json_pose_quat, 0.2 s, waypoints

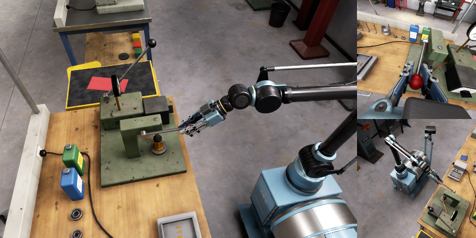R 350 677 242, -2 83 -56, 100 0 -3, 21. Camera -275 831 1059, 64 -13 -76, -20 -98 0
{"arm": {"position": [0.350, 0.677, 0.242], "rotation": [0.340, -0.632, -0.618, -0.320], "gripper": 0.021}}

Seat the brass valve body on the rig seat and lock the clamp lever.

{"arm": {"position": [0.349, 0.677, 0.238], "rotation": [0.340, -0.632, -0.620, -0.317], "gripper": 0.065}}
